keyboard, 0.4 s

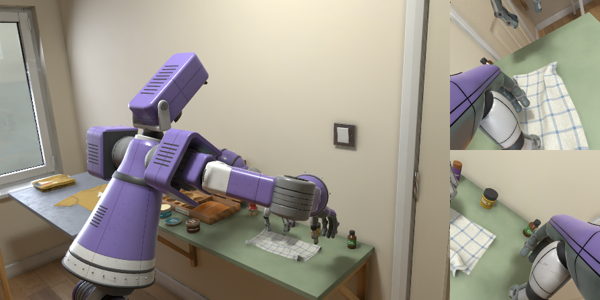R 285 613 1168, 0 100 1, 70 0 72, 45, tips 15 17 124, 21 77 125, 4 76 125, -12 76 121. L 159 666 1344, 0 100 0, -89 0 46, 44, tips 15 -17 124, 21 -76 125, 4 -76 125, -13 -77 121. Base. Camera 730, -2 24 97, 100 6 0

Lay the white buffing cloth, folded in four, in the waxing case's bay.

R> x1 L> d12 f5 s3 e12 x1
